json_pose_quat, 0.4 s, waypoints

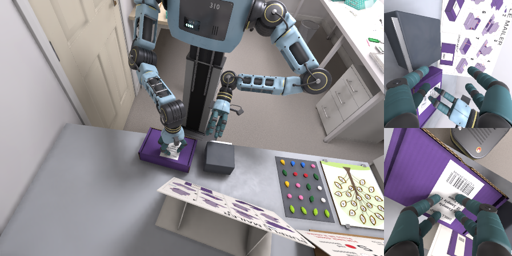R 489 35 860, 3 3 -100, -64 76 0, 26, tips 18 -21 131, 19 21 131, -19 21 131, -19 -21 131. L 409 177 940, 86 4 -51, 50 13 85, 69, tips 19 43 131, 19 -43 131, -19 -43 131, -19 43 131. Base. Camera 880 176 1582, -58 -11 -81, -32 94 10
{"right": {"position": [0.489, 0.035, 0.860], "rotation": [0.018, -0.343, 0.939, 0.007], "gripper": 0.026, "thumb": [0.018, -0.021, 0.131], "index": [0.019, 0.021, 0.131], "middle": [-0.019, 0.021, 0.131], "ring": [-0.019, -0.021, 0.131]}, "left": {"position": [0.409, 0.177, 0.940], "rotation": [0.358, 0.567, 0.660, 0.340], "gripper": 0.069, "thumb": [0.019, 0.043, 0.131], "index": [0.019, -0.043, 0.131], "middle": [-0.019, -0.043, 0.131], "ring": [-0.019, 0.043, 0.131]}, "base": [0.000, 0.000, 0.000]}

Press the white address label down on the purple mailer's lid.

{"right": {"position": [0.487, 0.035, 0.858], "rotation": [0.018, -0.344, 0.939, 0.006], "thumb": [0.018, -0.022, 0.131], "middle": [-0.019, 0.021, 0.132]}, "left": {"position": [0.433, 0.225, 0.960], "rotation": [0.355, 0.533, 0.695, 0.327], "gripper": 0.070}}
